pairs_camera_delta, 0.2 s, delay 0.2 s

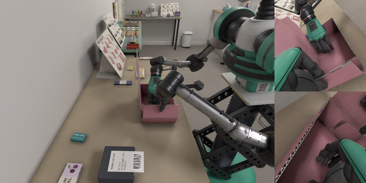R 106 52 913, -10 84 53, 0 53 -85, 41, tips 15 19 124, 21 74 125, 4 75 125, -13 75 122, -27 77 109. L 100 65 678, -2 78 62, 10 62 -78, 0, tips 14 -36 125, 20 -48 125, 4 -50 125, -12 -52 122, -29 -52 110. Base. Camera 560, 0 -84 -55

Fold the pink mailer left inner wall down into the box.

R: position x=+0 y=+11 z=+9 rotation rx=-0.5 ry=+0.3 rz=-0.5 grip=-1 thumb thumb_x=+2 thumb_y=+1 thumb_z=+1 index index_x=+0 index_y=+0 index_z=+0 middle middle_x=+0 middle_y=+0 middle_z=+0 ring ring_x=+0 ring_y=+0 ring_z=+0 little little_x=+0 little_y=+0 little_z=+0 | L: position x=-2 y=-26 z=+24 rotation rx=-7.2 ry=+0.3 rz=-1.4 thumb thumb_x=+5 thumb_y=-23 thumb_z=-9 index index_x=+0 index_y=+2 index_z=-1 middle middle_x=+0 middle_y=+2 middle_z=-1 ring ring_x=+0 ring_y=+2 ring_z=-1 little little_x=+1 little_y=+3 little_z=-1 | base forward=+0 left=+0 turn_left=+0.0
